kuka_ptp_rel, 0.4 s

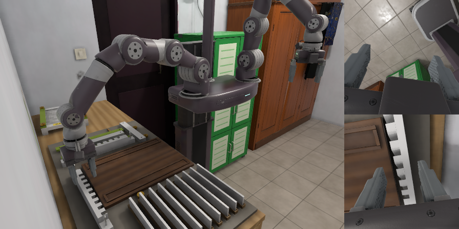R joints 87 59 10 67 0 44 91, 91 -698 122, 0 0 -100, 5 -100 0, 50. L joints 5 3 -4 132 0 49 -50, 326 209 354, 0 0 -100, -71 -70 0, 94. Torso joints 848. Base. Camera 742 -782 592, -76 52 -39, 58 82 -2

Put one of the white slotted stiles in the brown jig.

R: PTP_REL {A1 0.47, A2 8.08, A3 0.73, A4 -5.25, A5 0.77, A6 -3.41, A7 -0.70}
L: PTP_REL {A1 0.22, A2 0.04, A3 0.02, A4 0.00, A5 0.06, A6 -0.05, A7 -0.25}
